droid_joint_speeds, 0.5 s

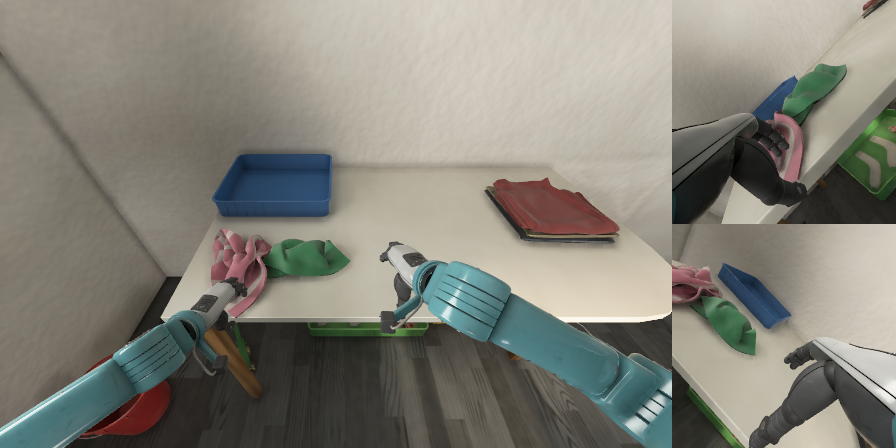R joints 43 35 -53 135 11 -94 56, 450 -115 134, 20 3 -98, 97 14 20, 96, tips 15 -12 123, 21 106 124, 5 107 126. L joints 8 49 -34 123 -4 -49 55, 461 232 20, 34 -5 -94, -93 13 -34, 54, tips 15 -12 124, 21 -81 125, 4 -81 125. Torso joints 297. Base. Head 0 42. Camera 156 0 559, 74 0 -67, 0 -100 0

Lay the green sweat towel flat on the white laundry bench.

[0.00, 0.00, 0.00, 0.00, 0.00, 0.00, 0.00, 0.00, 0.000, 0.000, 0.000, 0.000, 0.000, 0.000, 0.000, 0.000, 0.000, -0.01, -0.02, 0.00, -0.04, -0.03, 0.03, 0.00, 0.45, 0.000, 0.000, 0.000, 0.000, 0.003, 0.000, 0.000, 0.000, 0.000, 0.000, 0.000, 0.000, 0.000, 0.00, 0.00]
